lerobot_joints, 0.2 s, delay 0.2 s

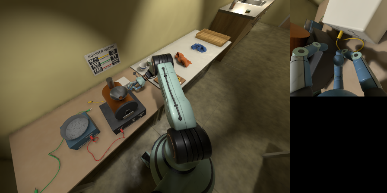R joints 34 69 68 61 81 31, 534 -142 68, 23 85 -48, -7 -48 -88, 24, tips 0 -39 142, 1 1 142, 18 -10 95. Torso joints 281. Base. Camera 25 161 772, 42 -40 -82, -68 -73 0
{"j1.pos": 34.3, "j2.pos": 68.6, "j3.pos": 67.6, "j4.pos": 61.1, "j5.pos": 80.8, "j6.pos": 31.0, "grip.pos": 17, "thumb_x.pos": 0.0, "thumb_y.pos": -39.1, "thumb_z.pos": 141.5, "index_x.pos": 0.5, "index_y.pos": 0.5, "index_z.pos": 141.6, "middle_x.pos": 17.9, "middle_y.pos": -10.5, "middle_z.pos": 95.3, "t1.pos": 281.5, "forward.pos": 0.0, "left.pos": 0.0, "turn_left.pos": 0.0}

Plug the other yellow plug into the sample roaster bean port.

{"j1.pos": 35.4, "j2.pos": 64.4, "j3.pos": 69.2, "j4.pos": 59.4, "j5.pos": 82.3, "j6.pos": 32.3, "grip.pos": 17, "thumb_x.pos": 0.0, "thumb_y.pos": -38.9, "thumb_z.pos": 141.4, "index_x.pos": 0.4, "index_y.pos": 0.3, "index_z.pos": 141.5, "middle_x.pos": 17.8, "middle_y.pos": -10.6, "middle_z.pos": 95.5, "t1.pos": 281.5, "forward.pos": 0.1, "left.pos": 0.0, "turn_left.pos": 0.0}
